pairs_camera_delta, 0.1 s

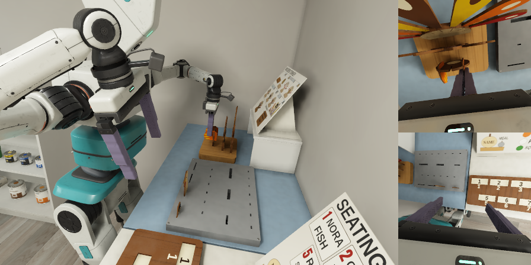R -124 42 526, 16 81 57, -22 59 -78, 128. L 53 3 1169, -8 92 38, -18 36 -91, 3. Base. Camera 531, 7 -92 -39

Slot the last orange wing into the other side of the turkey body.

R: position x=+0 y=+0 z=+0 | L: position x=+0 y=+1 z=+0 rotation rx=+0.0 ry=-0.5 rz=-0.2 grip=+15 | base forward=+0 left=+0 turn_left=+0.0
